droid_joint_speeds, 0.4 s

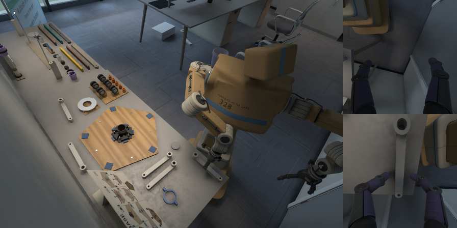R joints 100 -12 -116 87 -62 10 29, 332 -9 63, 0 0 -100, -94 34 0, 46, tips 0 -32 146, 0 31 147. L joints 130 66 -124 125 -83 14 56, 300 404 183, 0 0 -100, 0 100 0, 126, tips 0 75 146, 0 -74 147. Torso joints 501. Base. Camera 895 -87 1067, -61 -22 -76, -43 90 9

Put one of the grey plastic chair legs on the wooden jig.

[-0.14, -0.05, -0.10, -0.10, 0.06, -0.10, -0.04, 0.72, 0.000, 0.011, -0.002, 0.000, -0.013, -0.001, 0.00, 0.00, 0.00, 0.00, 0.00, 0.00, 0.00, 0.00, 0.000, 0.000, 0.000, 0.000, 0.000, 0.000, 0.000, 0.000, 0.000, 0.000]
